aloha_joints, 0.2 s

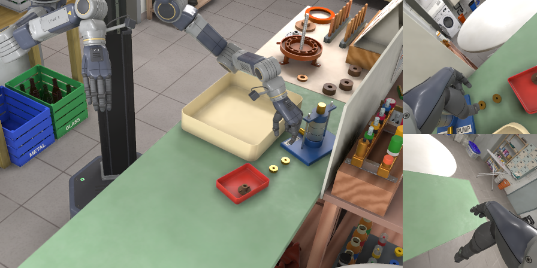R joints 17 100 -61 77 60 -100 52, 573 -56 394, 0 0 -100, 100 0 0, 96, tips 15 -12 123, 21 106 124, 4 106 125, -13 107 122, -28 104 102. L joints 64 54 -50 76 27 -78 24, 545 520 141, -1 0 -100, -81 -59 1, 26, tips 15 -18 124, 15 -76 126, 6 -43 74, -10 -40 66, -22 -39 60. Torso joints 593. Base. Camera 1816 -83 1268, -75 19 -64, 21 98 5
[1.113, 0.946, -0.879, 1.331, 0.465, -1.358, 0.425, 0.27, 0.015, -0.018, 0.124, 0.015, -0.076, 0.126, 0.006, -0.043, 0.074, -0.010, -0.040, 0.066, -0.022, -0.039, 0.060, 0.297, 1.737, -1.066, 1.351, 1.055, -1.743, 0.907, 1.00, 0.015, -0.012, 0.123, 0.021, 0.106, 0.124, 0.004, 0.106, 0.125, -0.013, 0.107, 0.122, -0.028, 0.104, 0.102, 0.593, 0.000, 0.000, 0.000]

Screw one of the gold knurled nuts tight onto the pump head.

[1.096, 0.872, -0.922, 1.296, 0.436, -1.250, 0.419, 0.28, 0.015, -0.019, 0.124, 0.015, -0.076, 0.126, 0.006, -0.043, 0.074, -0.010, -0.040, 0.066, -0.021, -0.039, 0.060, 0.297, 1.737, -1.066, 1.351, 1.056, -1.744, 0.908, 1.00, 0.015, -0.012, 0.123, 0.021, 0.106, 0.124, 0.004, 0.106, 0.125, -0.013, 0.107, 0.122, -0.028, 0.104, 0.102, 0.593, 0.000, 0.000, 0.000]
